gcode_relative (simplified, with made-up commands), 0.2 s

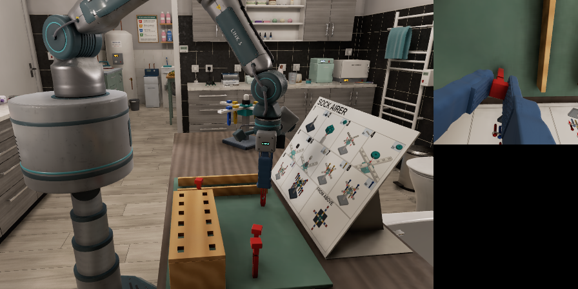R 421 -476 75, 0 1 -100, 63 78 0, 18. Base. Camera -20 -1060 413, 43 85 -31, 89 -46 -1

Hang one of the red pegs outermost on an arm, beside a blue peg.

G91 G1 X0.0 Y0.0 Z0.0 A0.0 B0.0 C0.0 S0.0
